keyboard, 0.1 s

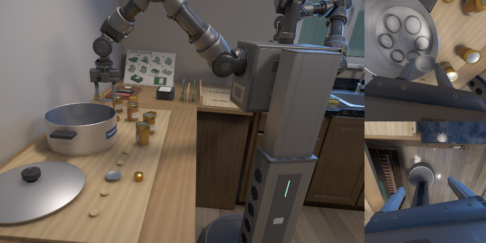R 531 173 1373, 0 100 0, 98 0 19, 110. L -298 310 975, 0 100 0, 95 0 31, 50. Base. Camera 508, 2 37 93, 100 -7 0

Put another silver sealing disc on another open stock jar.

L> a8 f2 w27 q2 x10
